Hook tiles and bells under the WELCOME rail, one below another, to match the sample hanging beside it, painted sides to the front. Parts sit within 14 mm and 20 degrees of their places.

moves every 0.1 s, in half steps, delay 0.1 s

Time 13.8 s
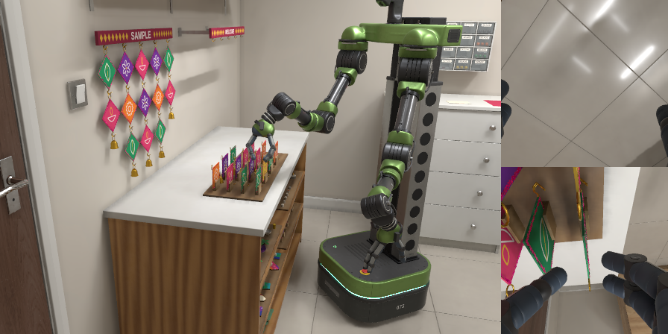C519 R510631657488587451597500476031t500476645i512524647m488524647e583615744 L618700577500600500593500538126t500575645i512426647m488426647e640625645

hold
hold
hold
R501508502t500505500i500495500m500495500
R501522502
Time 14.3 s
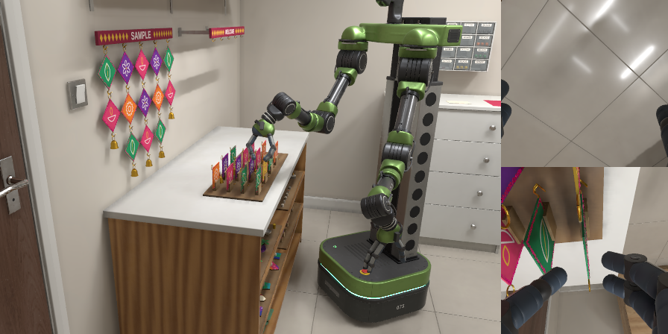C519 R510631658488587452597500476031t500476645i512524647m488524647e583615744 L618700577500600500593500538126t500575645i512426647m488426647e640625645

R501538502t500505500i500495500m500495500
R503550503t500505500i500495500m500495500
R503556503t500505500i500495500m500495500
R504558502t500505500i500495500m500495500
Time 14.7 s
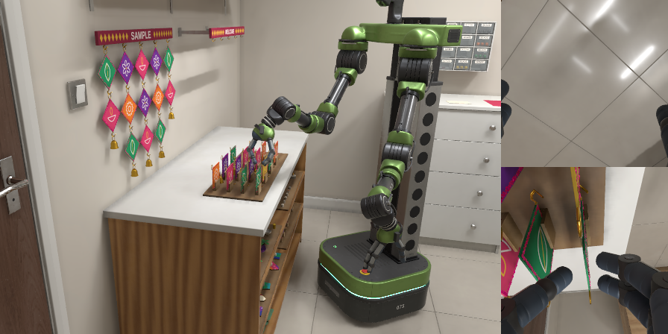C519 R510638657488587452597500476018t500482645i512517647m488517647e584617746 L618700577500600500593500538126t500575645i512426647m488426647e640625645

R504552502t500505500i500495500m500495500
R504542502t500505500i500495500m500495500
R501524502t500505500i500495500m500495500
Rt500505500i500495500m500495500
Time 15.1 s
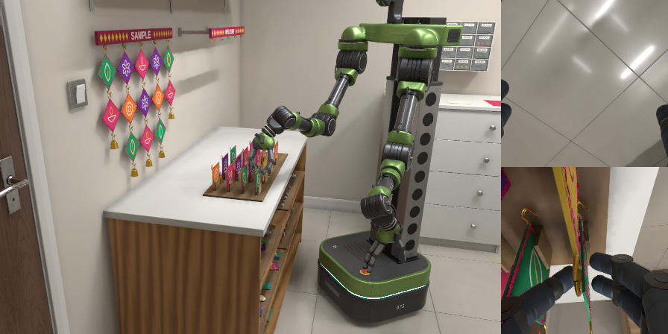C519 R510646657488587452597500476007t500488645i512512647m488512647e585619747 L618700577500600500593500538126t500575645i512426647m488426647e640625645

R500502503t500505500i500495500m500495500
Rt500505500i500495500m500495500
Rt500503499i500498499m500498499
R501496502t500507496i500495497m500495497
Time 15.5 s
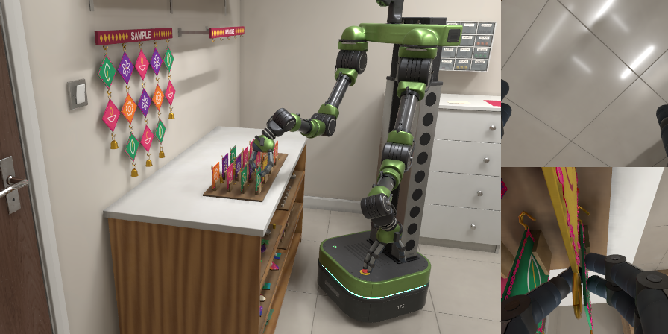C519 R510647657488587451597500476000t500492646i512508647m488508647e585619747 L618700577500600500593500538126t500575645i512426647m488426647e640625645

R501484502t500511493i500491495m500491495
R501464502t500512493i500490495
R500434503m500490496
R500408503t500511495
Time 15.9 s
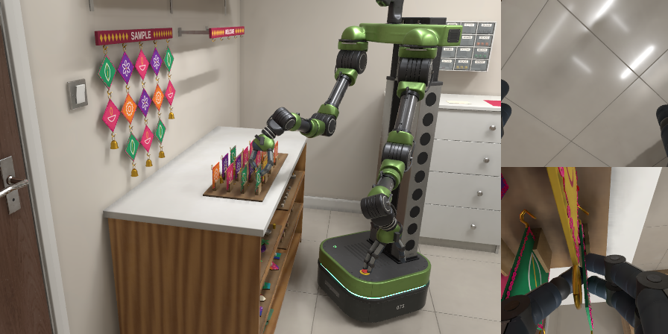C519 R510644657488587452597500476000t500493644i512507646m488508646e585618747 L618700577500600500593500538126t500575645i512426647m488426647e640625645

R500384503
R501370504
R499360508
R499362520
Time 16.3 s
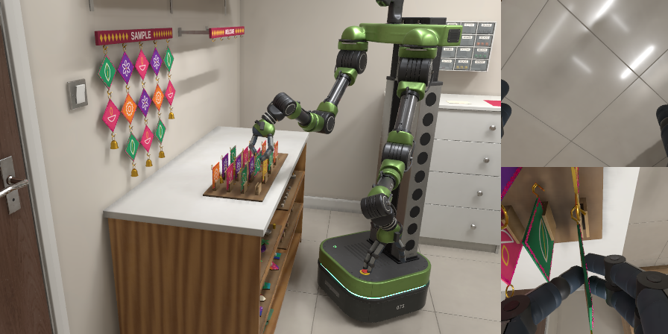C519 R510626657488587451597500476000t500493644i512507646m488507646e581612742 L618700577500600500593500538126t500575645i512426647m488426647e640625645

R494374548494500500500
R487390577489500502500
R481410604483500504500
R477424620480500504500
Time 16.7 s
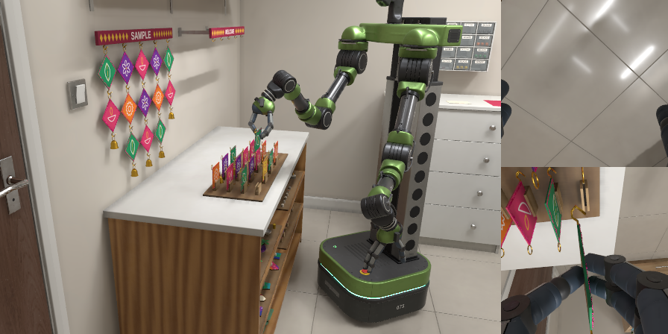C519 R509605665487585448597500476000t500493644i512507646m488507646e577610744 L618700577500600500593500538126t500575645i512426647m488426647e640625646

R475434627480498504500
R474438629480498504500
R475440627480498504500
R475438627480500504500
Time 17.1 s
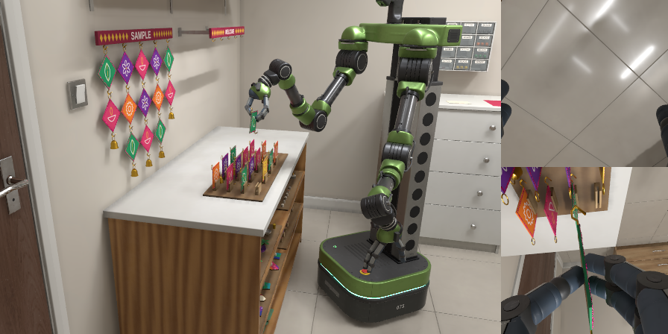C519 R504594685485577438597500477000t500493644i512507646m488507646e572615755 L618700577500600500593500538126t500575645i512426647m488426647e640625645

R477438629480500504500
R475438630480500504500
R475438630480500504500
R475440630481500506500
